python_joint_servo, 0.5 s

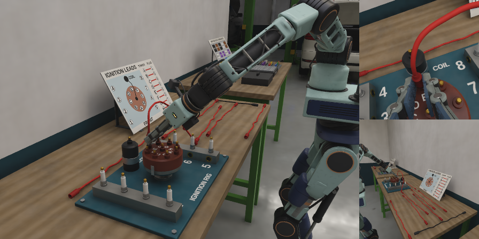R joints -79 64 -30 66 -26 41 92, 510 547 964, 71 -6 -70, -9 -100 -1, 14. Torso joints 417. Base. Camera 98 1234 1328, 39 -85 -36, -91 -42 0
arm.servo_j([-1.379, 1.114, -0.516, 1.159, -0.455, 0.720, 1.602])
arm.gripper.move(0.014)
torso.move(0.417)
base.move(0.000, 0.000, 0.000)

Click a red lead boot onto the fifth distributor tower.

arm.servo_j([-1.370, 1.136, -0.507, 1.145, -0.448, 0.718, 1.601])
arm.gripper.move(0.000)
